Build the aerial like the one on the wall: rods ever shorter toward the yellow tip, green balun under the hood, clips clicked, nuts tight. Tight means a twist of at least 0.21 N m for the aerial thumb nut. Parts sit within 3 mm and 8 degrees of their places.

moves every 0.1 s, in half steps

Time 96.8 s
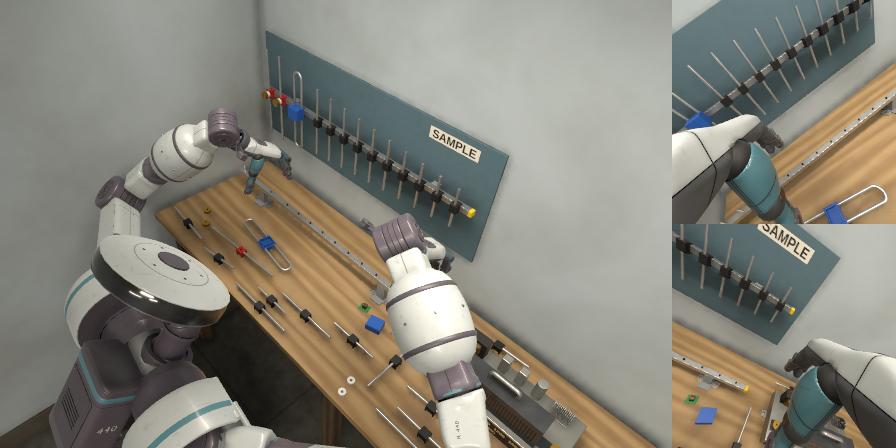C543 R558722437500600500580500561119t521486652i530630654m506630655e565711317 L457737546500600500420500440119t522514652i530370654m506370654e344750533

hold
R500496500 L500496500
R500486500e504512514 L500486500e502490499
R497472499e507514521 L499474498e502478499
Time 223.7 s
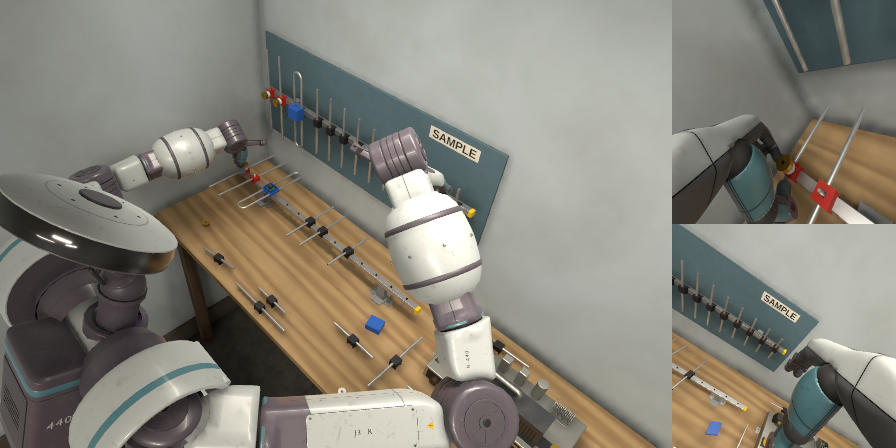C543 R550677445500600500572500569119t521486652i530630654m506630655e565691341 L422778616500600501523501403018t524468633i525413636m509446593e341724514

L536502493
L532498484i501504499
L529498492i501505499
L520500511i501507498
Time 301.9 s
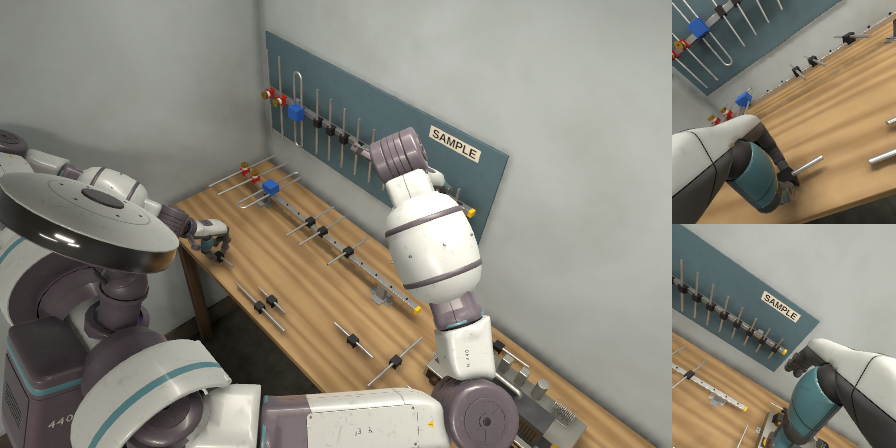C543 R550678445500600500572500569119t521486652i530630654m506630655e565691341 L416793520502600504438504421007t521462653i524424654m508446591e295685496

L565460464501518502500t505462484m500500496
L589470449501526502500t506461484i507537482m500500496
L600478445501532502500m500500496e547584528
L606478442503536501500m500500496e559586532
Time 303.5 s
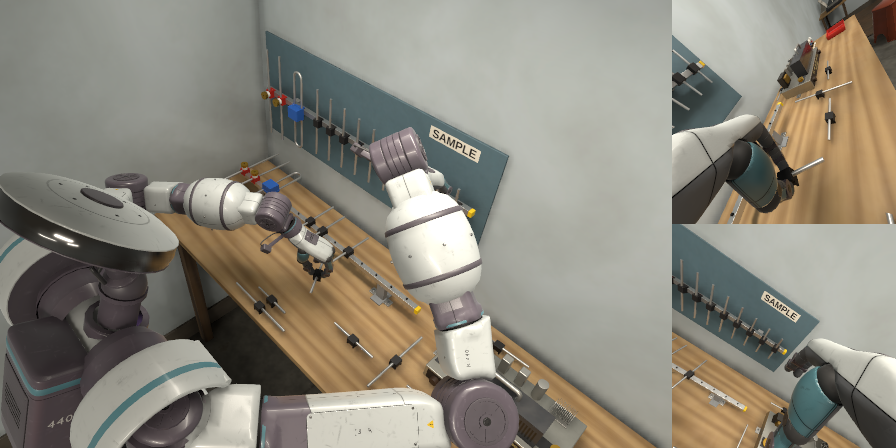C543 R550678445500600499572500569119t521486652i530630654m506630655e565691341 L501774486507599511402504522007t520461652i524424654m509444579e363731516

L615482491503542497500
L615482491504540498500
L617482490505538496500
L617486490503536497500
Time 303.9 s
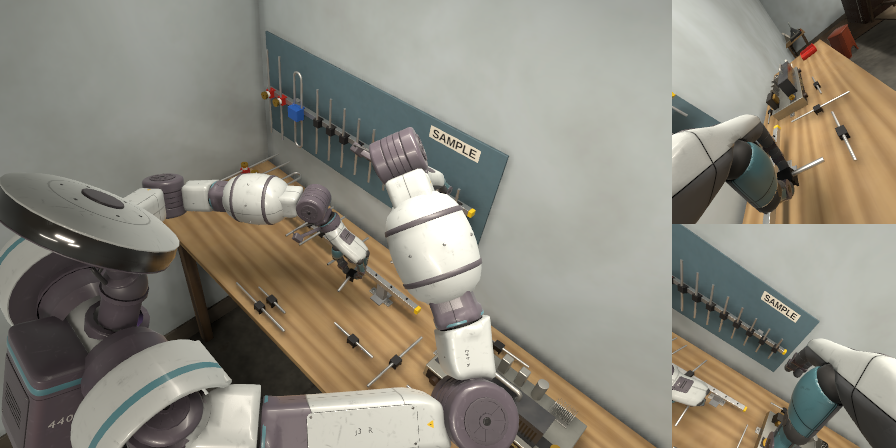C543 R550678445500600499572500569119t521486652i530630654m506630655e565691341 L526770484511599511413504549007t520461652i524424654m509444578e389730515

L615490491503534497500
L605498491503528497500
L588512491503522497500
L557528496503516497500t509462483
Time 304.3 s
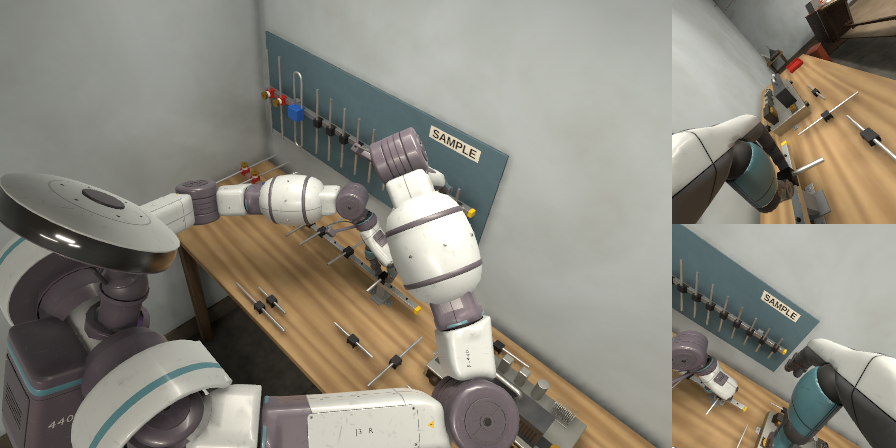C543 R550678445500600499572500569119t521486652i530630654m506630655e565691341 L549770482515598509426505567007t520461652i524424654m509444578e413730509

L528538499501510497500
L507528501e506506493
L501508502502500499500
hold
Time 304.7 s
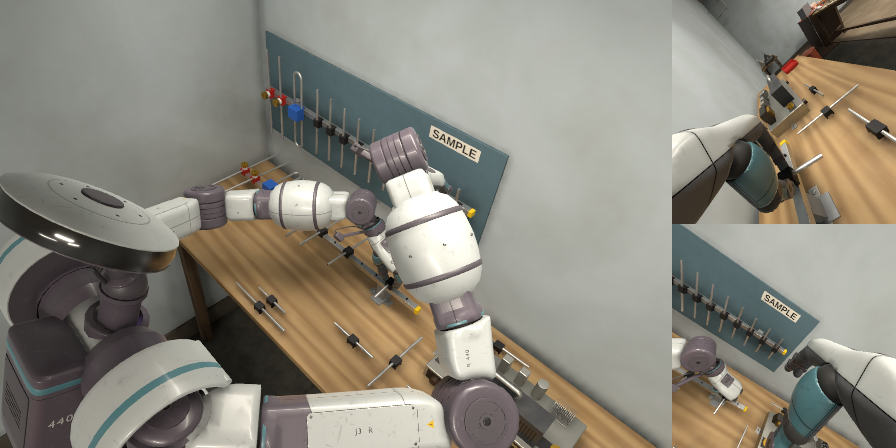C543 R550677445500600500572500569119t521486652i530630654m506630655e565691341 L553774482516598510429505570007t523461653i524424654m509444578e417731507

hold
hold
hold
L498502501501502497500
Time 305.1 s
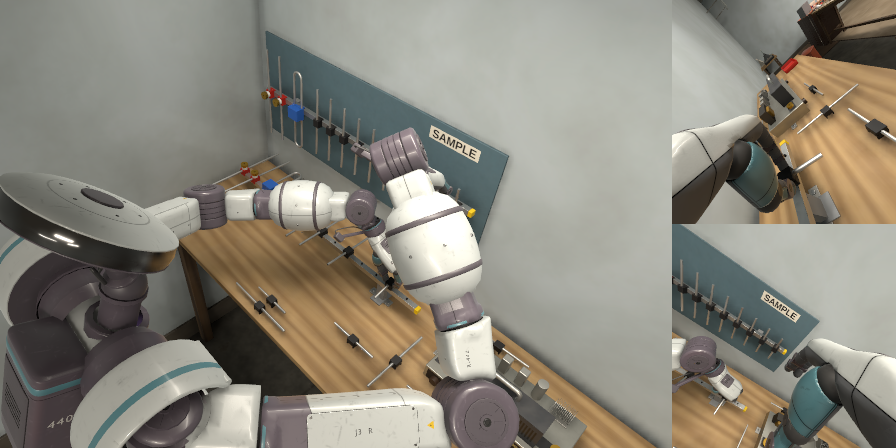C543 R550678445500600500572500569119t521486652i530630654m506630655e565691340 L553775482516598510429504570007t523461653i524424654m509444578e417731507

L497506497506506493500
L497510497508506492500
L499510498
L503510501
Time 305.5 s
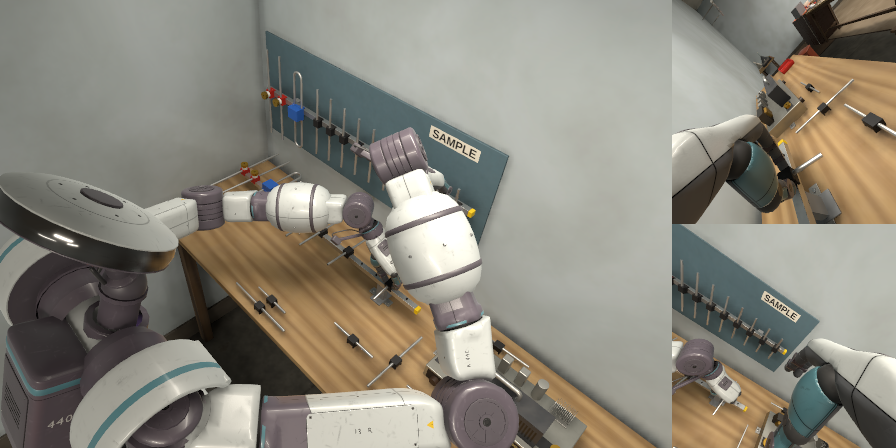C543 R550678445500600500572500569119t521486652i530630654m506630655e565691340 L552776482520597513431505573007t523461653i524424654m509444578e415733507

L506506504
L508504508497500503500
L508502510489500511500
L508502510482500519500
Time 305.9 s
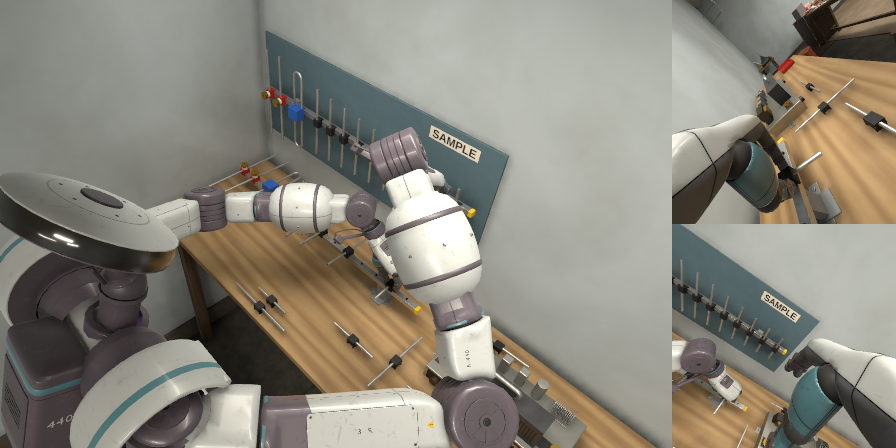C543 R550678445500600500572500569119t521486652i530630654m506630655e565691340 L554777483517598510431505573007t524461653i524424654m509444578e418733506

L510502509481500521500
L507502506484500518500
L503504501491500510500
L500508500
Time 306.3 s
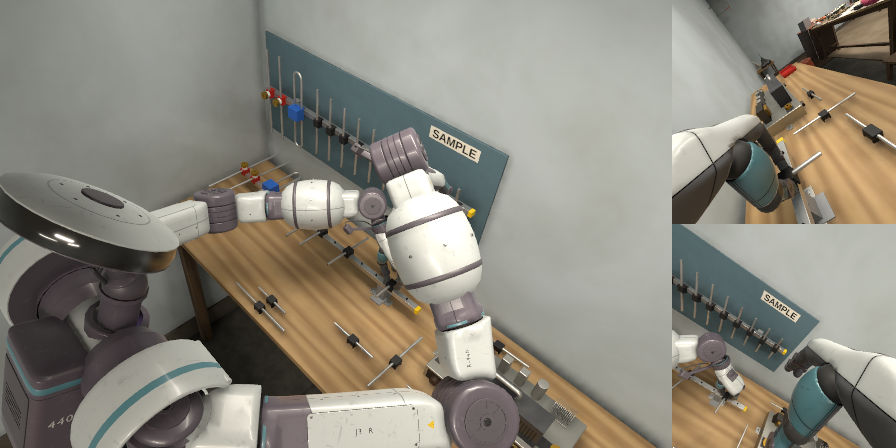C543 R550678445500600500572500569119t521486652i530630654m506630655e565691341 L554778483505600498431505572007t524461653i524424654m509444578e425732503

L499510498t504462483
L499514498502500499500
L500518500
L500522500
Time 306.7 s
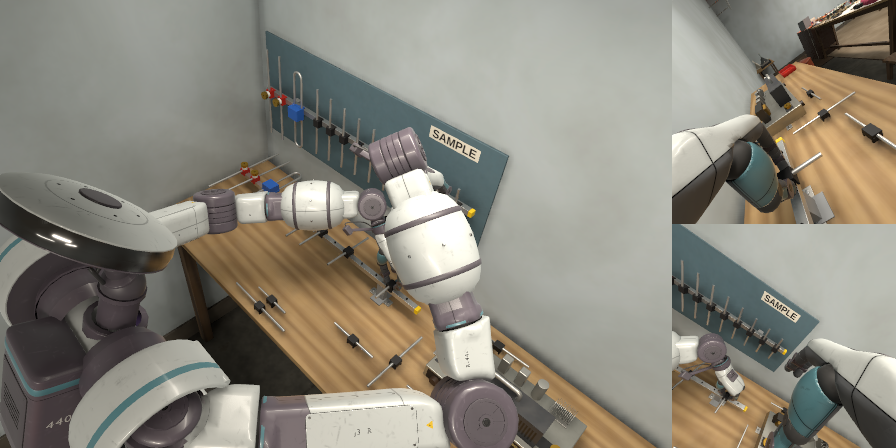C543 R549678445500600500572500569119t521486652i530630654m506630655e565691340 L554779483505600499431505572007t523461652i524424654m509444578e425732503

L500528500
L500532500t503462484
L500536500
L500538500
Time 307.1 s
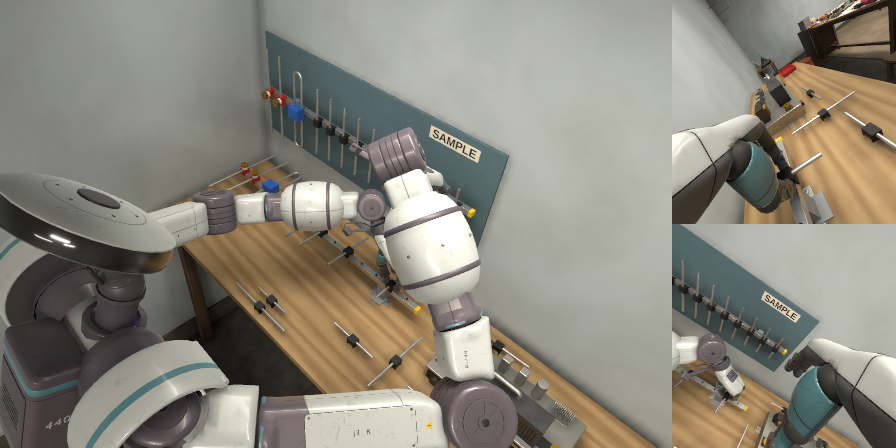C543 R549677445500600500572500569119t521486652i530630654m506630655e565691340 L554779483506600499431505572007t523461652i524424654m509444578e425732503

L501542502
R506504504 L503504501
hold
hold
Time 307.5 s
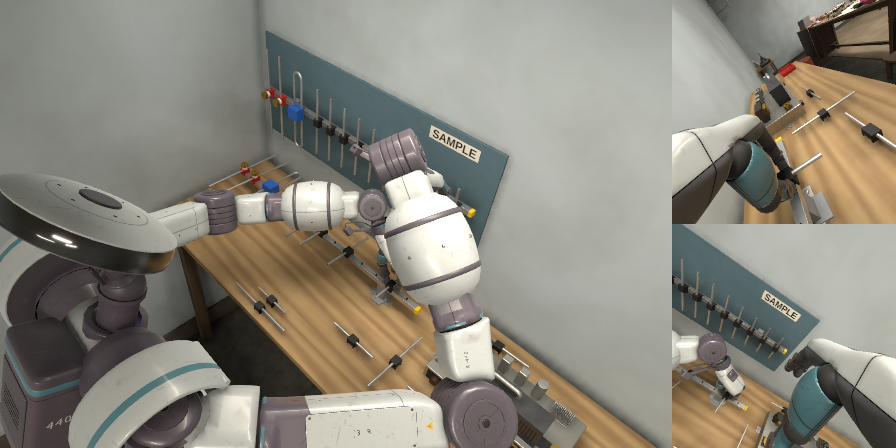C543 R550678445500600500572500569119t521486652i530630654m506630655e565691340 L554779483505600499431504572007t523462653i524425654m509444578e425732503

hold
hold
hold
L500504500t501480493i503520493
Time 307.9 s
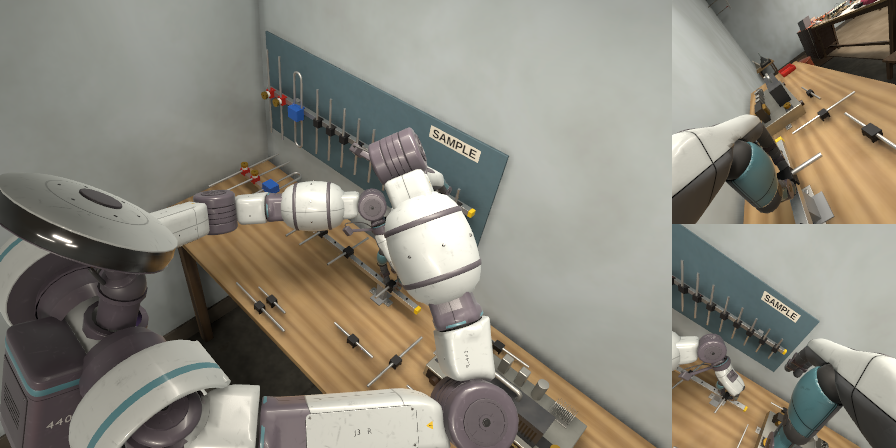C543 R550678445500600500572500569119t521486652i530630654m506630655e565691340 L554779483505600499431504572007t523461653i524424654m509444578e425732503

L500502500t500499500i500500501
Lt500501500i500499500
L500500500
L500498500t500500499i500500499
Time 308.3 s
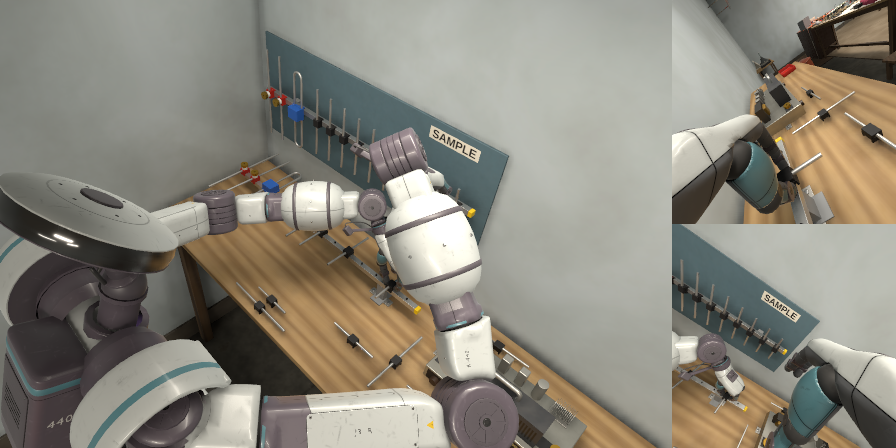C543 R550678445500600500572500569119t521486652i530630654m506630655e565691340 L554779483505600499431504572011t523464653i524422655m509444578e425732503

L500490500
L501466497t500504500i499496500m500500501
L500446485t500509501i499490500m500499504
L502464443t499511501i498488500m500502508e503488503
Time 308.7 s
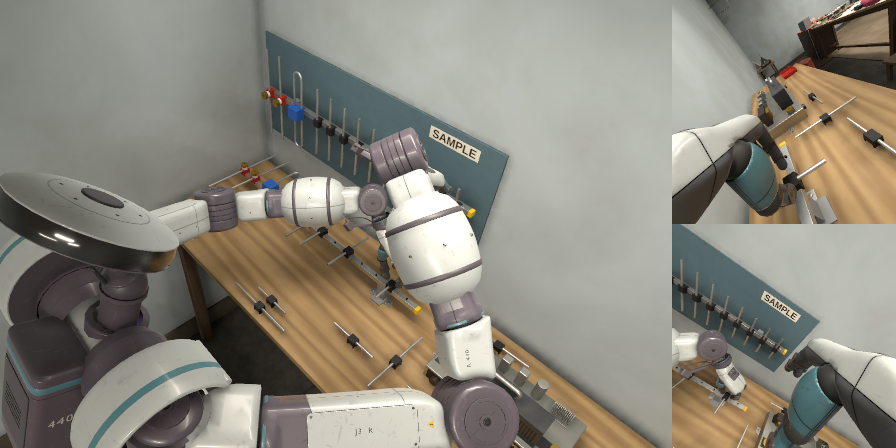C543 R550678445500600500572500569119t521486652i530630654m506630655e565691340 L554772482505600499431504572017t523468653i523417654m509444580e425730504

L502500402t499507500i499493500m500502510e506508493
L505524377m500502509e510524483
L505532372498500501500m500500506e517528478
L505534372
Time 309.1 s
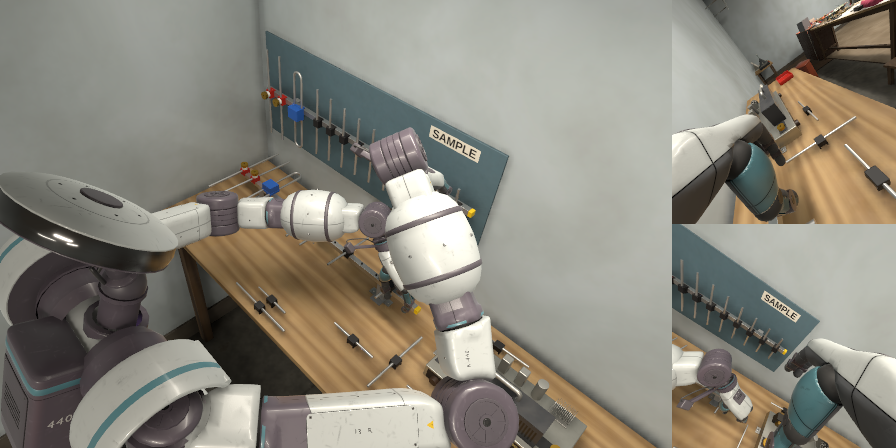C543 R550678445500600500572500569119t521486652i530630654m506630655e565691340 L555775458505600499431504572026t522475653i522410654m509446591e427733501

L503532377
L502530386m500500501
L503532403498500501500
L502536432
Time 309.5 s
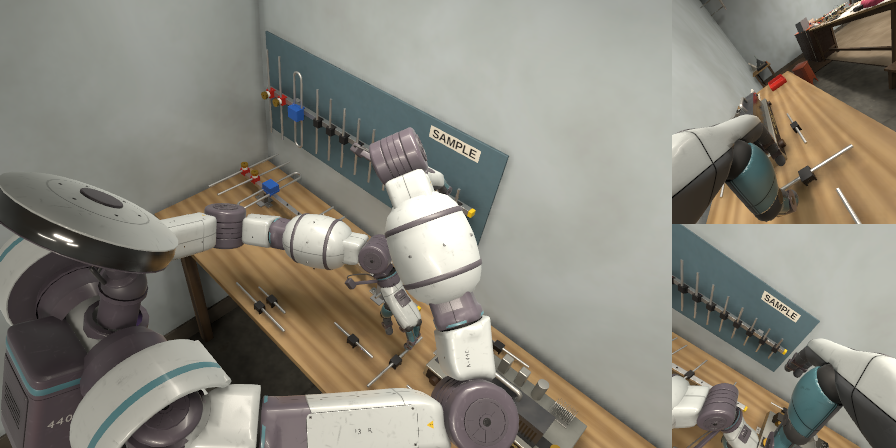C543 R550678445500600500572500569119t521486652i530630654m506630655e565691340 L555782434504600498431504572026t522475653i522410654m509446593e432739495

L501538461
L499528483
hold
hold
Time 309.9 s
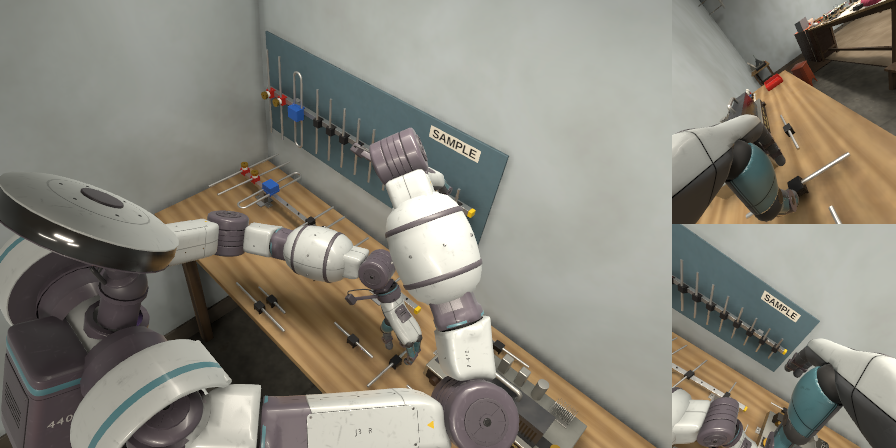C543 R550678445500600500572500569119t521486652i530630654m506630655e565691340 L556787429504600498431504572026t522475653i522410654m509446593e433743492

hold
L498522501t500499500i500501500
L498544501t500496500i501504500e496512495
L498550501
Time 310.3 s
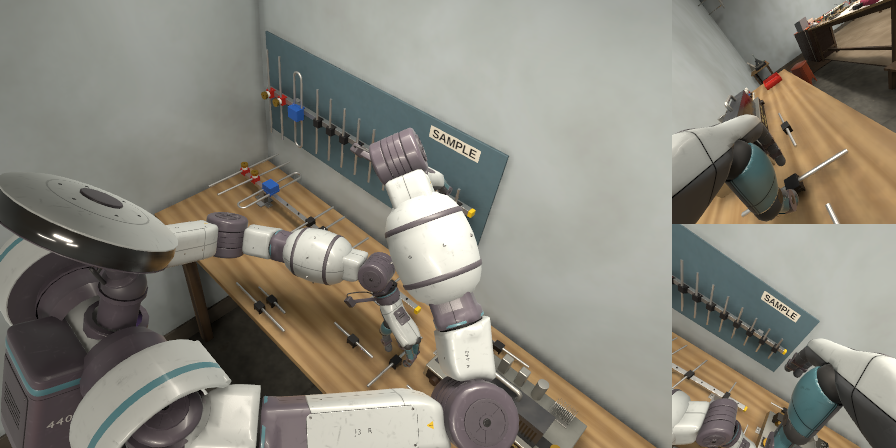C543 R550678445500600500572500569119t521486652i530630654m506630655e565691340 L555792429504600498431504572025t522473653i522411654m509446593e432744492

L501534502t499497500i500504500
L500520500t499497500i500504500
Li500504500
Lt500497500i500504500
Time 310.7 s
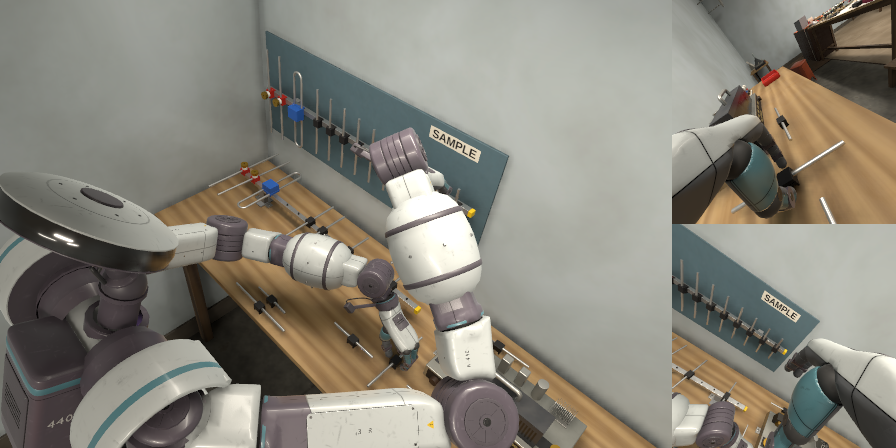C543 R550678445500600500572500569119t521486652i530630654m506630655e565691340 L555796429504600498431504572018t521469653i523416655m509446593e432746491

Lt500497500i500504500
Lt500497500i500504500
Lt500497500i500504500
Lt500497500i500504500
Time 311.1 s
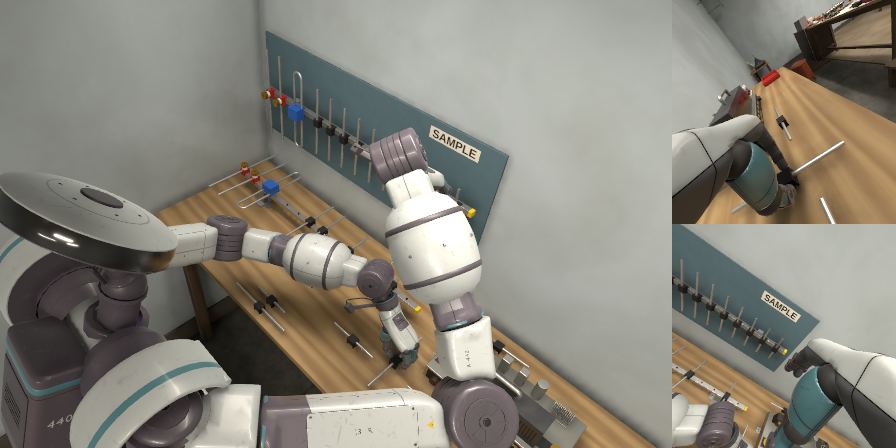C543 R550678445500600500572500569119t521486652i530630654m506630655e565691340 L555796429504600498431504572012t521466653i523421655m509446593e432746491

L500496500t500497500i500504500
L500478500t500497500i501504500
L497454503t501487497i502513496m500500498
L490430517t503472491i505527489m500501496
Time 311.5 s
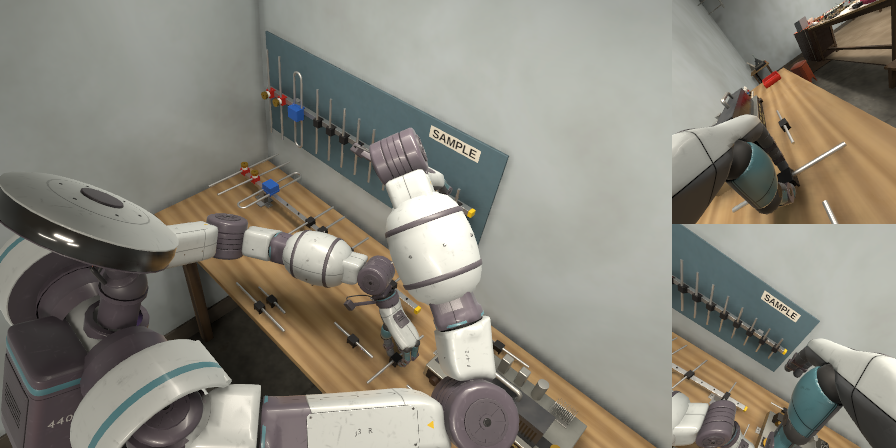C543 R550678445500600500572500569119t521486652i530630654m506630655e565691340 L555792429504600498431504572009t521464653i524424655m509446592e432744492

L477420538502500499500t505461483i507537481
L459428567i507536482m500500496e456462549
L443444591502500499500t506461484i507537482m500500496e434466556
L435464608501500497500m500500496e418476554
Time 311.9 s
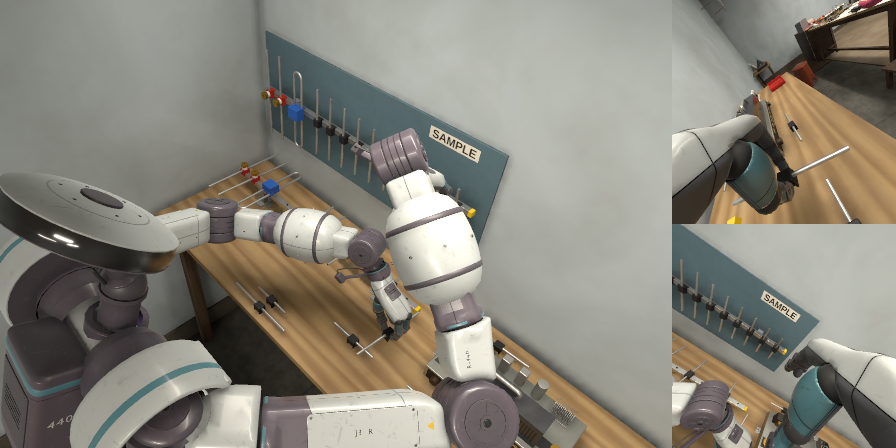C543 R550678445500600500572500569119t521486652i530630654m506630655e565691340 L547777442505600499431504572006t520462652i524426654m509446587e423737501

L433478613501500497500m500500496e414482547
L433486613502500499500e413484541
L432486611504500498500m500500496e413482536
L433488613504498498500e414482532
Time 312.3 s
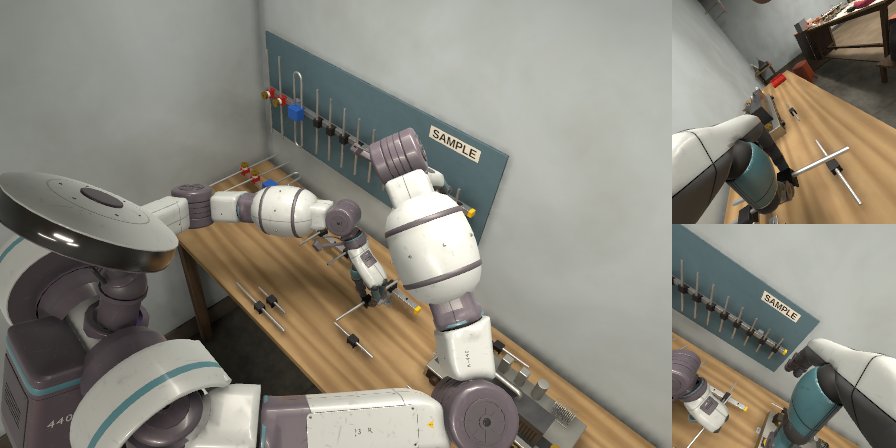C543 R550678445500600500572500569119t521486652i530630654m506630655e565691340 L533773466508600501431505572007t520463652i524426654m509446583e404733511

L433486613504498498500m500499497e416482527
L432488611504500498500e421482523
L432488611504500498500e422480520
L434486612503498497500t508461483m500499499e425478517
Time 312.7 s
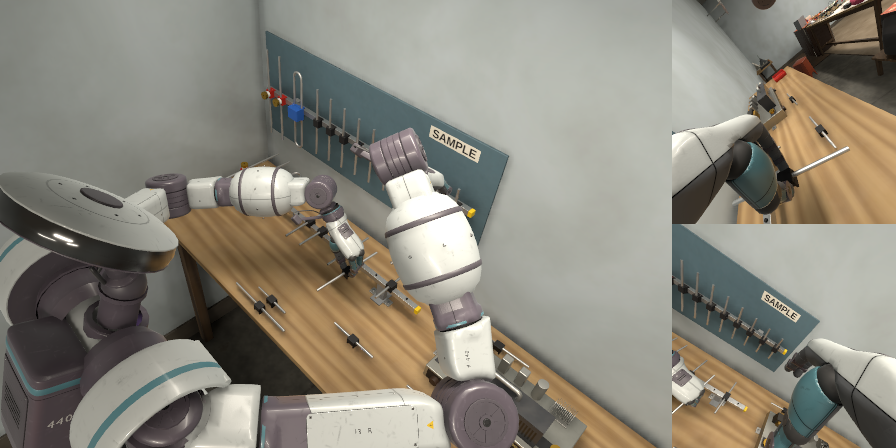C543 R550678445500600500572500569119t521486652i530630654m506630655e565691340 L519770490510599504430505571007t520463652i524426654m509445580e387729516

L434484612e430478514
L433486613504500498500e435478510
L432488611504500498500e440480508
L434484612504498498500e444478506
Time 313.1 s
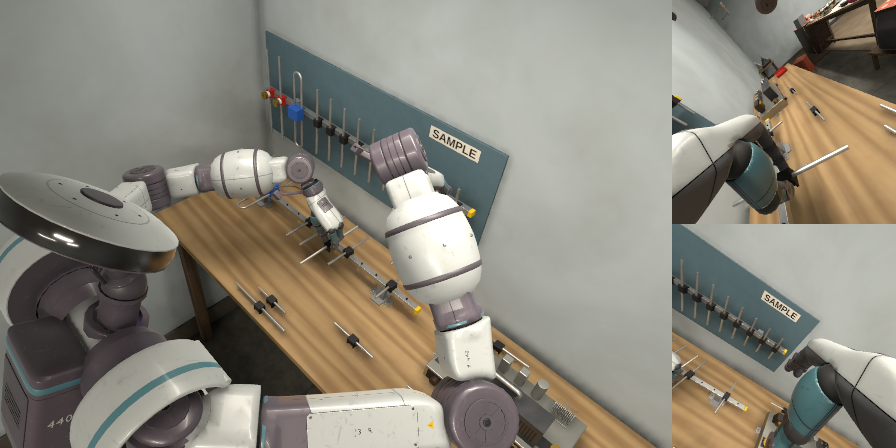C543 R550678445500600500572500569119t521486652i530630654m506630655e565691340 L505766514513599506430505571007t520462652i524425654m509444579e372725518

L431488609504498498500e450480504
L434486610e456480503
L432486611504500498500e462480503
L434494610504500498500e468484502
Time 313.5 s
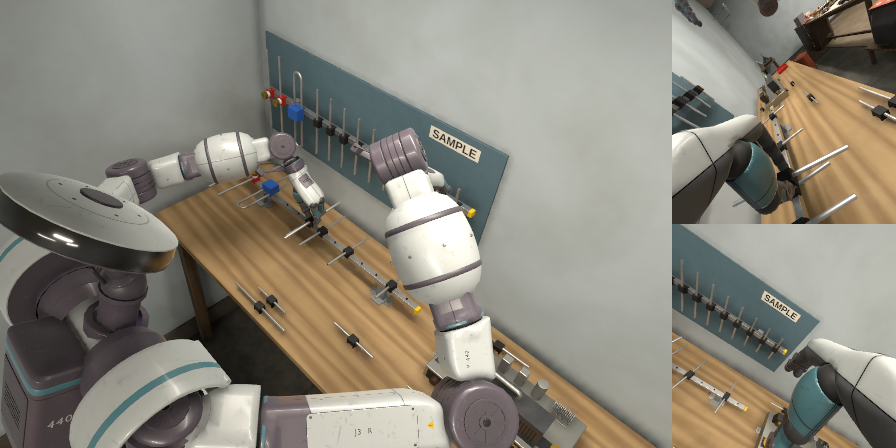C543 R550678445500600500572500569119t521486652i530630654m506630655e565691340 L490764538515599508429505571007t520462652i524425654m509444579e362721519

L436500607504500498500e477486501
L447524590502498499500e487498499
L460540569502498499500e492506497
L476554541
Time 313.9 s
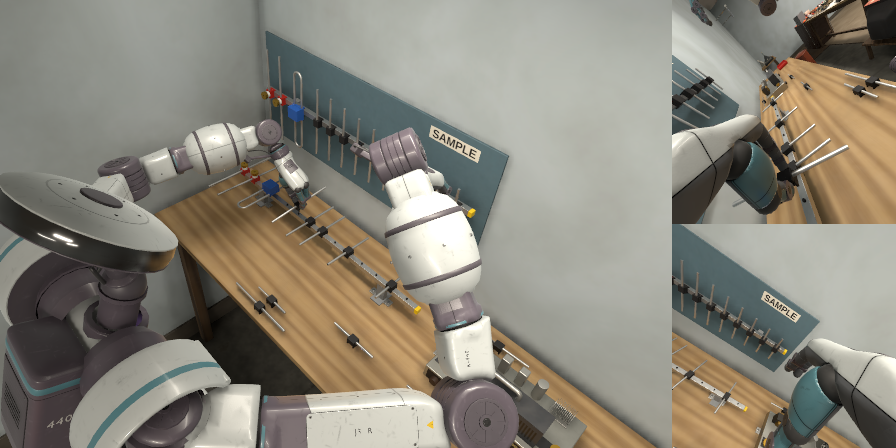C543 R550678445500600500572500569119t521486652i530630654m506630655e565691340 L479768558516598509429506570007t520462652i524425654m509444579e359720519

L490550517
L499532503
Lt509461484
L502500499502500499500
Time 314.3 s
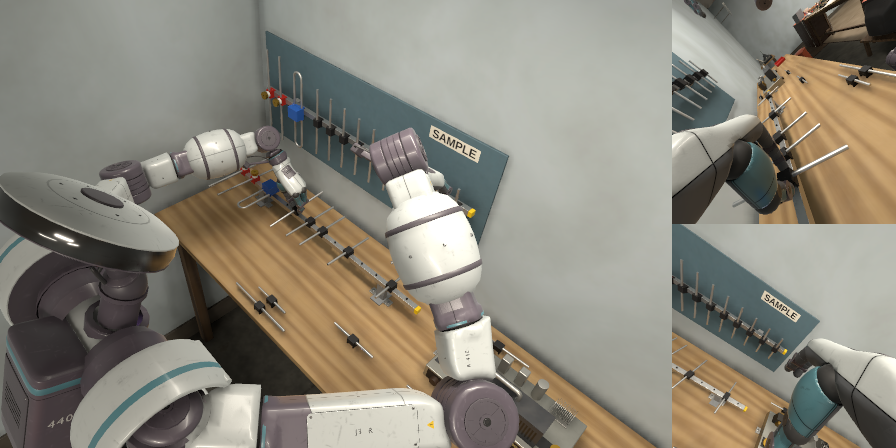C543 R550678445500600500572500569119t521486652i530630654m506630655e565691340 L478775560516598509429505570007t520462652i524425654m509444579e359723518

hold
hold
L500500500
L499504498505500496500
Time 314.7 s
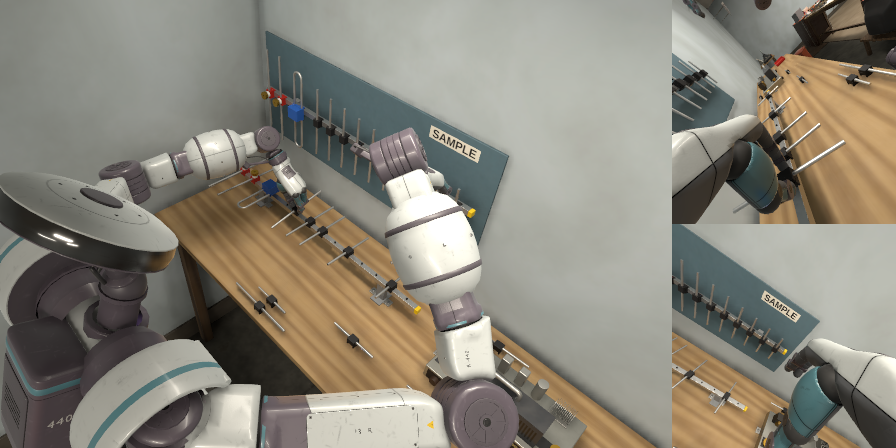C543 R550678445500600500572500569119t521486652i530630654m506630655e565691340 L478775560516598510429505570007t523463653i524425654m509444579e359723518

L498510496508500494500
L497512497507500495500
L498510501
L502508506
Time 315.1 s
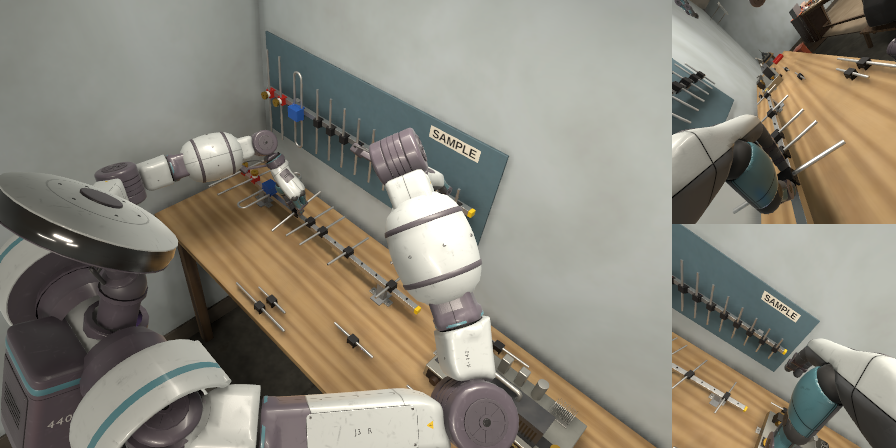C543 R550678445500600500572500569119t521486652i530630654m506630655e565691340 L477776560519597514429504570007t523463653i524425654m509444579e356724517

L508504508498500501500
L510502509492500508500
L509502507485500515500
L509502507481500521500
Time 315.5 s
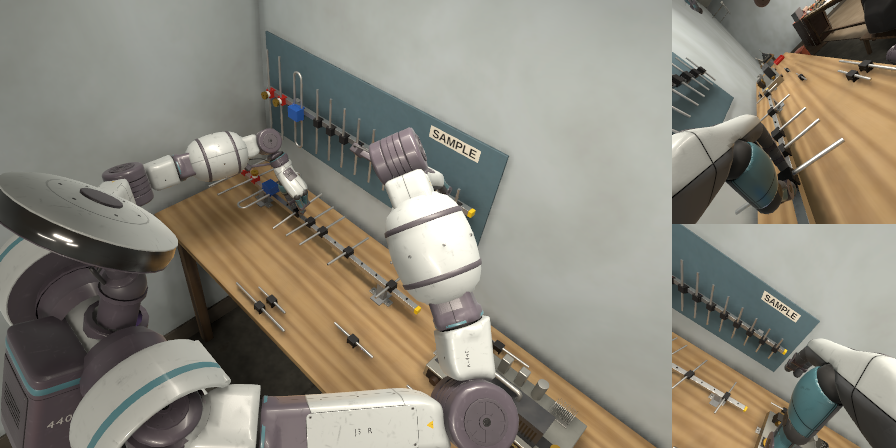C543 R550678445500600500572500569119t521486652i530630654m506630655e565691340 L479778561514599508429505570007t523463653i524425654m509444579e362724518

L509502507481500521500
L506504504488500514500
L502508499494500507500t505461483
L499508498
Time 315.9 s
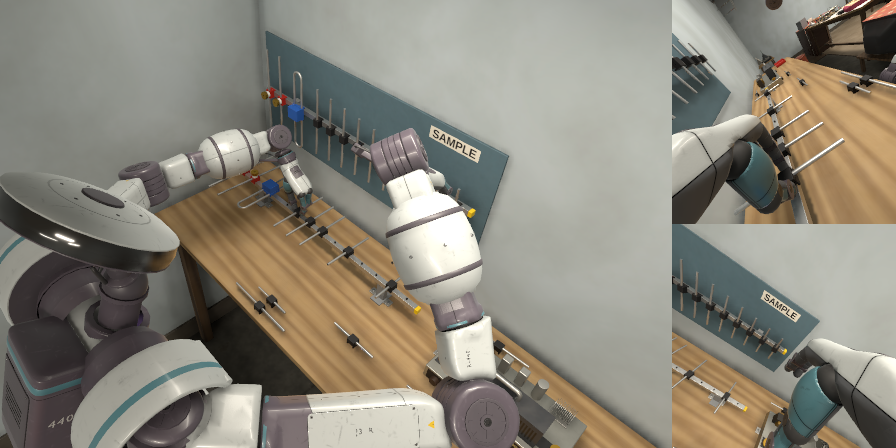C543 R550678445500600500572500569119t521486652i530630654m506630655e565691340 L479778561504600498429504570007t523463653i524425654m509444579e372723519

L497510499502500499500
L497516499
L500520500
L500524500
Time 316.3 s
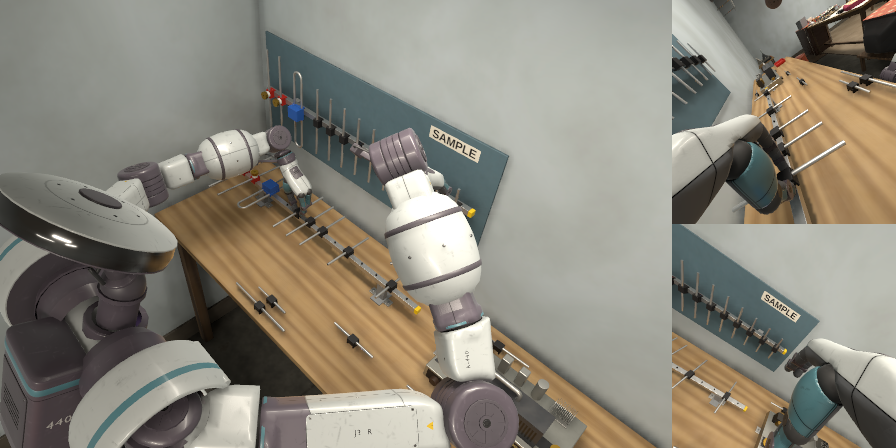C543 R550678445500600500572500569119t521486652i530630654m506630655e565691340 L479779561505600499429504570007t522462652i524425654m509444579e372724519

L500528500e500502500
L500534500t504462484
L500538500
L500542500
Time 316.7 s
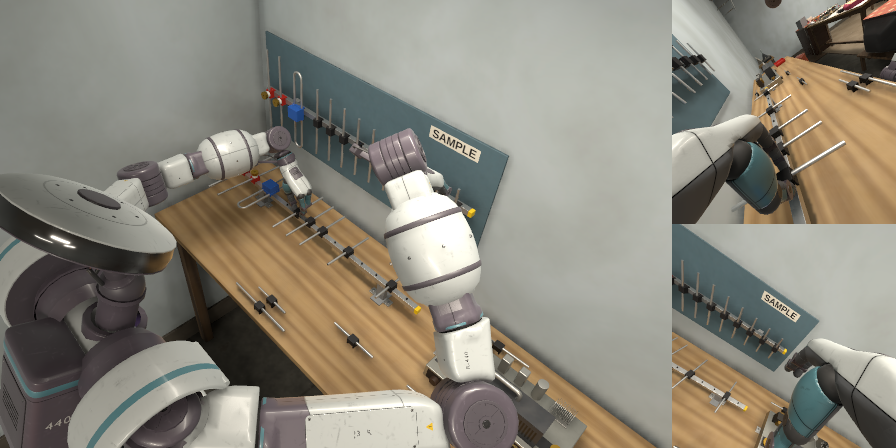C543 R549678444500600500572500569119t521486652i530630654m506630655e565691340 L479779561505600500429504570007t522462652i524425654m509444579e371723519

L502504504
R503504507 L501504502
hold
hold
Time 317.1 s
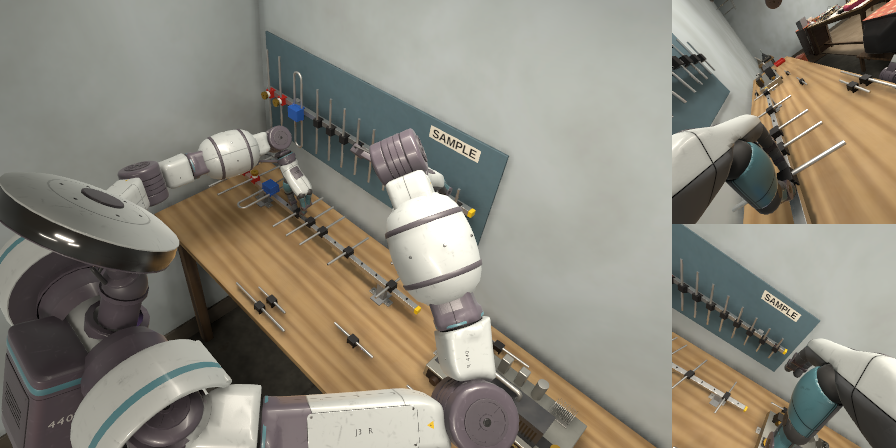C543 R550678445500600500572500569119t521486652i530630654m506630655e565691340 L479779561504600499429504570007t522462652i524425654m509444579e371723519

hold
hold
L502504499t503474492i505526490
L500502500t500494498i501506498
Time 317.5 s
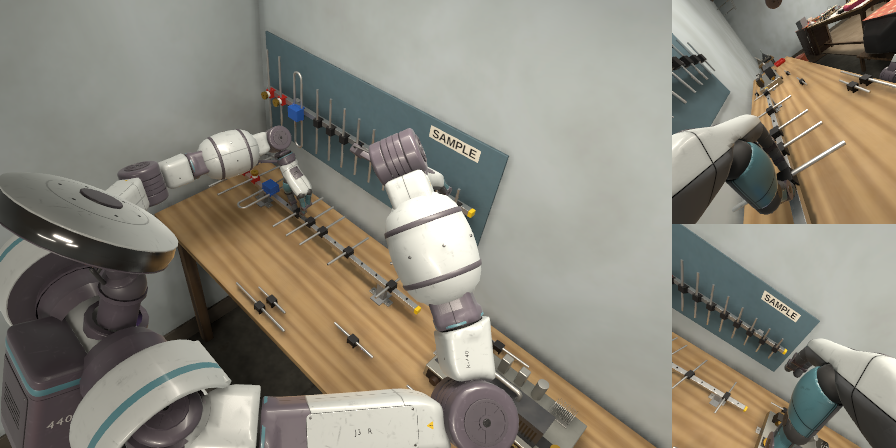C543 R550678445500600500572500569119t521486652i530630654m506630655e565691340 L479779561505600499429504570007t522462652i524425654m509444579e371723519

Lt500501500i499500500
L499502498i499499500
L499498498i499500500
L500490500t500500499i500499500
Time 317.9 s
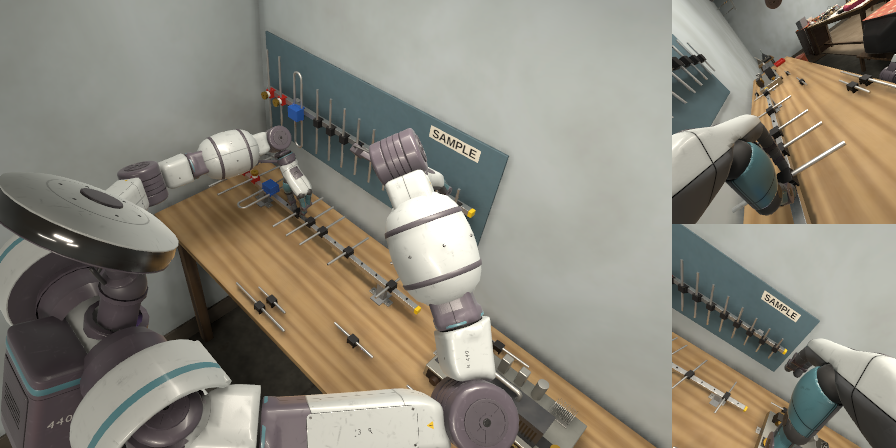C543 R550678445500600500572500569119t521486652i530630654m506630655e565691340 L479779561505600499429504570011t521465653i524423655m509444579e371723519

L499466498t500502499i499497499
L497446488t500506500i499492499m500502504
L488458451i499492500m500503506e455484502
L475486411501502502500t500503501m500501509e429494495
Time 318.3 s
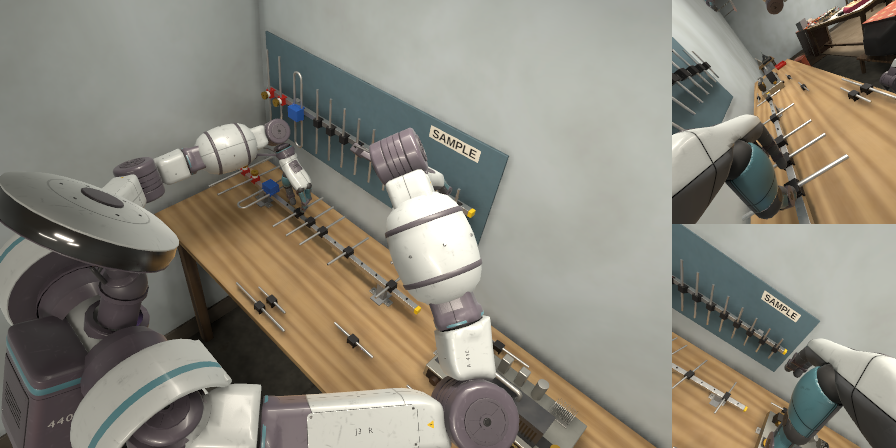C543 R550678445500600500572500569119t521486652i530630654m506630655e565691340 L479771557505600500429504570018t521470652i523416654m509446583e367720520

L468506388m500500508e416502490
L469514381m500498505e418506487
L469520379498502501500m500500503e427504485
L470520378m500500503e433500485
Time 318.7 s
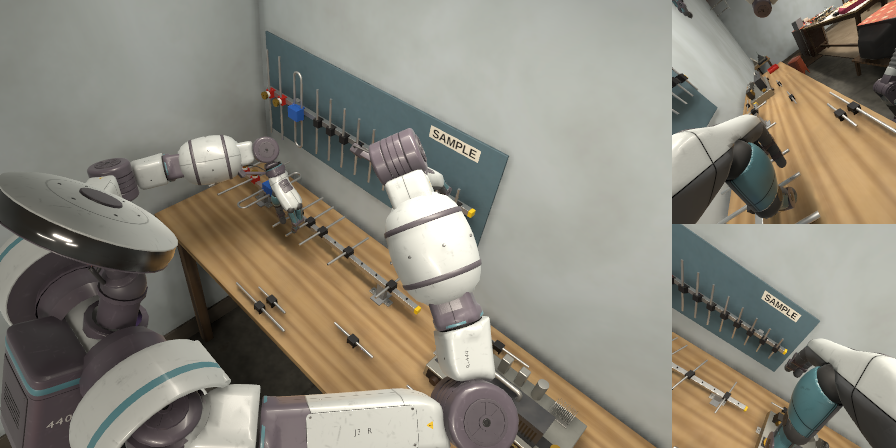C543 R550678445500600500572500569119t521486652i530630654m506630655e565691340 L472773533503600501429502571020t521470653i523414655m509446590e350720517

L470520376498502501500m500500502e440496486
L468518377499502503500
L469518379
L469518379
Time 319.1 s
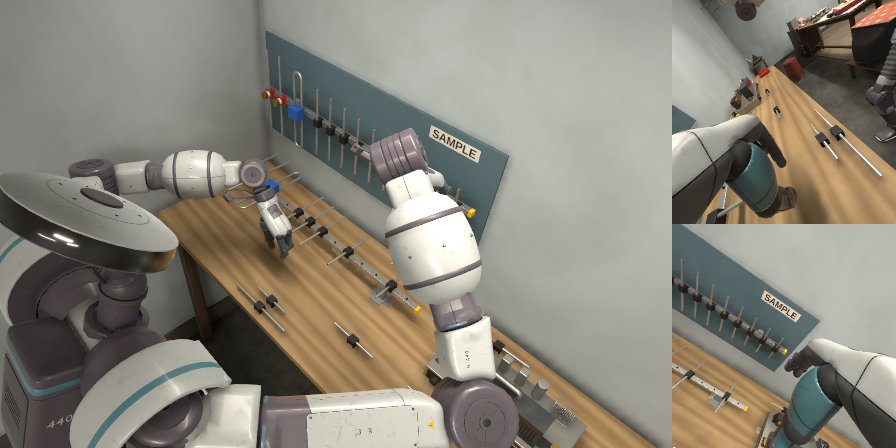C543 R550678445500600500572500569119t521486652i530630654m506630655e565691340 L465777507502600502430500571020t521470653i523414655m509446592e338719514

L470520378498502501500
L470518382
L474520396498502501500e477496492
L476520412
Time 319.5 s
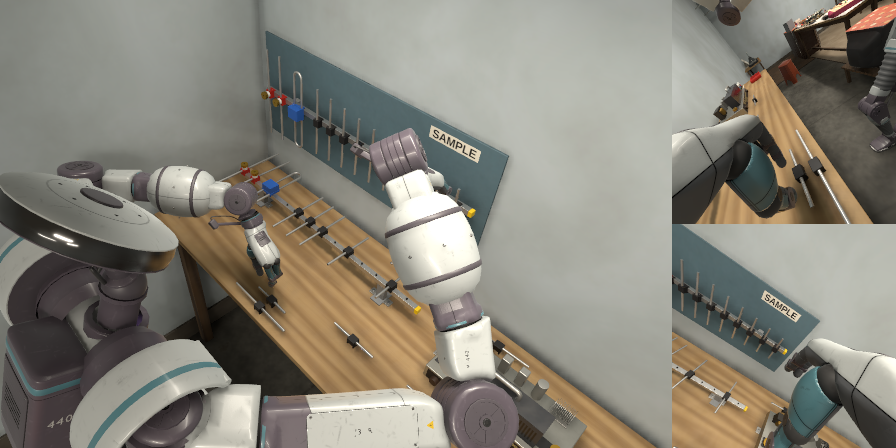C543 R550678445500600500572500569119t521486652i530630654m506630655e565691340 L459780483501600502431500572020t521470653i523414655m509446592e331719512

L485528439
L491534463
L496522484
L498508496
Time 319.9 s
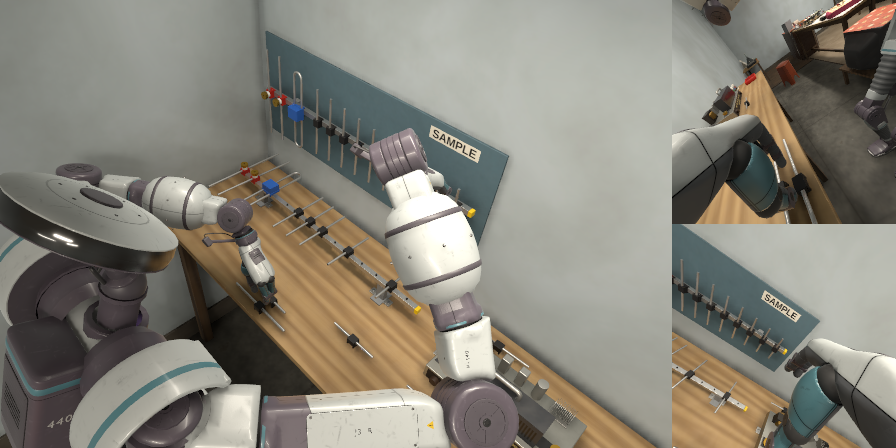C543 R550678445500600500572500569119t521486652i530630654m506630655e565691340 L456786474501600501431500572020t521470653i523414655m509446592e330721511

hold
hold
L502522499
L502542499499500503500
